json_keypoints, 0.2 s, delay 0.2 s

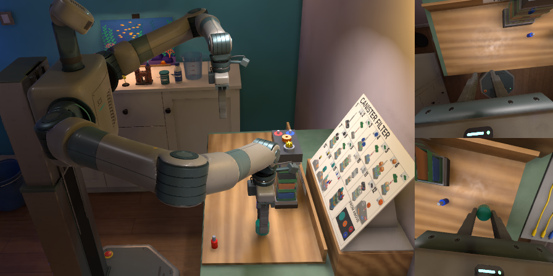R 616 -238 870, 0 0 -100, 3 -100 0, 41. L 505 158 1050, 0 0 -100, 3 -100 0, 37. Base. Camera 513 -1119 1720, -5 85 -52, 100 2 -5
{"right": {"points": [615.9, -237.8, 989.8, 615.4, -207.0, 869.8, 617.0, -268.3, 869.8]}, "left": {"points": [505.3, 158.0, 1169.5, 506.3, 129.5, 1049.6, 504.4, 186.4, 1049.5]}, "base": [0.0, 0.0, 0.000]}

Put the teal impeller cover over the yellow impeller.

{"right": {"points": [668.8, -213.1, 1076.5, 659.5, -184.8, 956.5, 678.1, -240.9, 956.4]}, "left": {"points": [505.6, 158.5, 1169.6, 506.5, 130.0, 1049.6, 504.7, 186.8, 1049.6]}, "base": [0.1, 0.0, 0.000]}
